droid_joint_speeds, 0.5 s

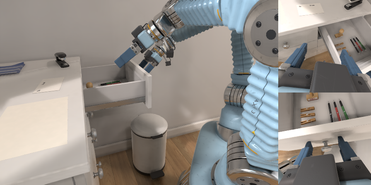R joints -58 13 -65 109 41 42 -80, 546 -167 82, 49 50 -71, 71 -70 0, 72. L joints 3 1 48 107 -62 67 74, 478 109 225, 74 20 -64, 26 -97 0, 94. Torso joints 247. Camera 178 599 365, 40 -81 -43, -90 -44 -2

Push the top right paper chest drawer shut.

[0.23, 0.49, 0.26, -0.41, 0.34, 0.09, 0.07, 0.23, 0.00, 0.00, 0.00, 0.01, 0.00, 0.00, 0.00, 0.00, 0.001]
